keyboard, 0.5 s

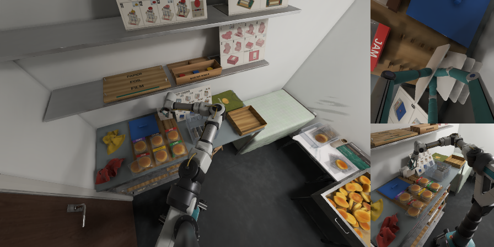R -188 950 721, -27 95 18, -24 -25 94, 0, tips 0 -6 199, 4 5 199, -5 4 199. Base. Head -68 56. Camera 1096, 0 84 55, 100 0 0

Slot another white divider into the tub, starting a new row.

> d70 r64 s36 k2 e19 j2 z4
